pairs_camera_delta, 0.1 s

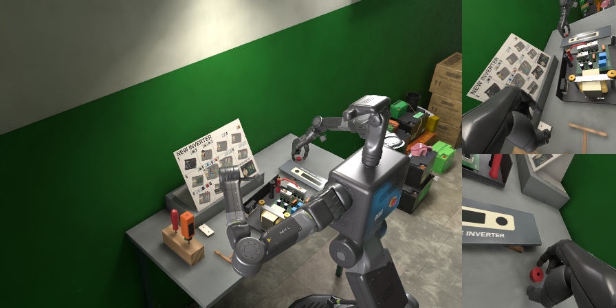R 370 22 2330, 1 82 57, -98 11 -14, 25, tips 15 19 124, 15 74 125, 6 44 74, -10 40 66, -21 39 60. L 12 174 1671, 0 82 58, 0 58 -82, 19, tips 15 -23 124, 15 -71 125, 6 -43 74, -10 -40 66, -22 -39 59. Base. Camera 1375, -1 -82 -57

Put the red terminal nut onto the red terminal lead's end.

R: position x=+0 y=+0 z=+0 grip=-8 thumb thumb_x=+0 thumb_y=+6 thumb_z=+0 index index_x=+0 index_y=-4 index_z=+0 ring ring_x=+0 ring_y=+1 ring_z=-1 little little_x=+0 little_y=+0 little_z=+0 | L: position x=+0 y=+0 z=+0 rotation rx=+0.0 ry=+0.0 rz=+0.0 grip=+1 thumb thumb_x=+0 thumb_y=+0 thumb_z=+0 index index_x=+0 index_y=+0 index_z=+0 middle middle_x=+0 middle_y=-1 middle_z=+0 ring ring_x=+0 ring_y=+0 ring_z=+0 little little_x=+0 little_y=+0 little_z=+1 | base forward=+0 left=+0 turn_left=+0.0
